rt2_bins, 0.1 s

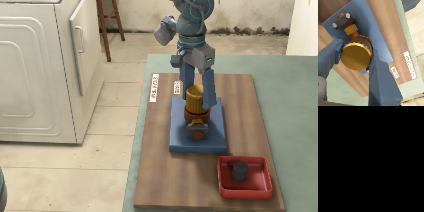R 612 273 99, -1 -1 -100, -73 68 0, 61. Base. Camera 643 -634 691, -10 82 -57, 99 11 -2

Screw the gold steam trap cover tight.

0 133 130 128 128 129 84 109 128 128 128
